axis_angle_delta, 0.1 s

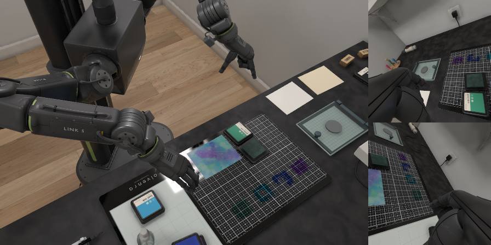R 374 -428 154, 1 1 -100, 99 -10 0, 81, tips 13 -10 103, 18 89 104, 3 90 105, -11 90 102, -24 88 86. L 485 -86 215, -1 -11 -99, -100 3 1, 61, tips 13 11 103, 13 -89 104, 5 -37 63, -8 -34 56, -18 -33 50. Camera 473 -802 863, -13 60 -79, 98 21 0

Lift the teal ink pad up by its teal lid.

right position: -2.2 -1.2 -2.6; rotation: 0.13 -0.06 -0.99 11.4
left position: -0.4 -2.2 -1.4; rotation: -0.97 0.10 -0.24 12.6; gripper: 6.1; thumb: 0.0 0.0 0.0; index: 0.0 0.0 0.0; middle: 0.0 0.1 0.0; ring: 0.0 0.0 0.0; little: 0.0 0.0 0.0
